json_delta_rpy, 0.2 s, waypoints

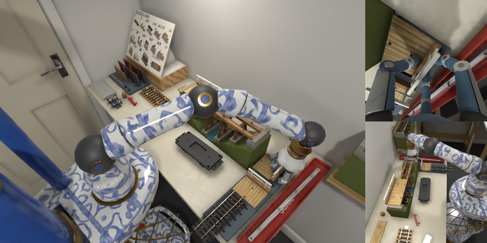R 500 -409 32, 2 12 -99, -18 -98 -12, 34, tips 0 -25 146, 22 13 147, -22 12 147. Base. Camera -23 -452 778, 49 51 -71, 64 -76 -10

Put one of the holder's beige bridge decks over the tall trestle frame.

{"arm": {"position": {"x": 0.0, "y": -0.1, "z": 0.1}, "grip": 0.19, "thumb": {"thumb_x": 0.0, "thumb_y": 4.0, "thumb_z": 0.0}, "index": {"index_x": -4.0, "index_y": -3.0, "index_z": 0.0}, "middle": {"middle_x": 4.0, "middle_y": -2.0, "middle_z": 0.0}}, "base": {"forward": -0.2, "left": -0.1, "turn_left": 0.0}}
